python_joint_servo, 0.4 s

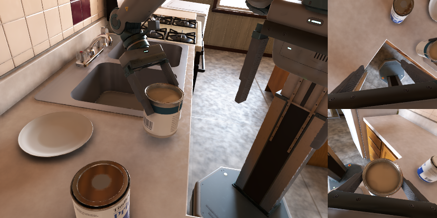R joints 115 -17 141 106 81 90 8, 549 -168 1042, -10 71 -70, 99 13 0, 111. L joints 106 32 -89 107 106 -95 76, 554 119 1187, 0 0 -100, 0 -100 0, 128. Torso joints 793. Camera 900 227 1386, -55 -62 -57, -79 60 10
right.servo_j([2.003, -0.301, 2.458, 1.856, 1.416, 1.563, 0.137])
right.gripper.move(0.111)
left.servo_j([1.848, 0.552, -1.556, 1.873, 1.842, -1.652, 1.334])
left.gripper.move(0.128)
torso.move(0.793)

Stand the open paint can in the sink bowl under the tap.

right.servo_j([2.023, -0.157, 2.391, 2.010, 1.543, 1.528, 0.150])
right.gripper.move(0.096)
left.servo_j([1.849, 0.553, -1.555, 1.875, 1.842, -1.653, 1.335])
